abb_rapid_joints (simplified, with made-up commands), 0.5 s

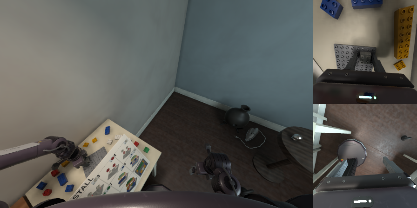R joints -42 -7 8 130 -5 -88 -6, 242 -250 117, 0 0 -100, 0 -100 0, 110. L joints 56 73 -107 86 -39 -7 49, 331 459 24, 0 0 -100, 79 61 0, 45. Torso joints 945. Base. Camera 132 1 804, 67 -1 -75, -2 -100 0
T_ROB_R: MoveAbsJ [-41.6,-7.0,8.1,129.8,-5.1,-87.7,-5.6], v10, fine, tool0;
T_ROB_R: g_MoveTo 110.0;
T_ROB_L: MoveAbsJ [55.7,72.8,-107.4,85.8,-39.1,-6.5,49.5], v10, fine, tool0;
T_ROB_L: g_MoveTo 45.4;
Set_torso [945.1];
Set_base [0.0,0.0,0.0];

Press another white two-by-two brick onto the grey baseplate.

T_ROB_R: MoveAbsJ [-41.5,-7.0,8.2,129.7,-5.1,-87.8,-5.7], v10, fine, tool0;
T_ROB_L: MoveAbsJ [60.5,76.2,-103.0,95.0,-48.6,-10.2,56.4], v150, fine, tool0;
Set_base [-0.1,0.2,0.0];
